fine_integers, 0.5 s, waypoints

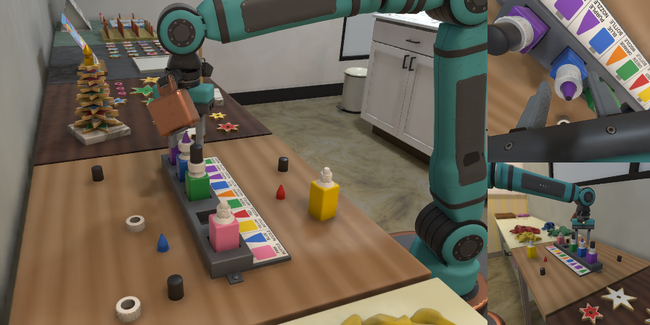R 734 31 111, 0 0 -100, -94 33 0, 47. Base. Camera 717 821 454, -11 -89 -44, -99 12 2
73409,3141,11140,18213,-25596,3,4684,0,0,0

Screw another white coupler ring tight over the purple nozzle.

73378,3120,11208,29436,-11022,36,4684,-4,-1,0
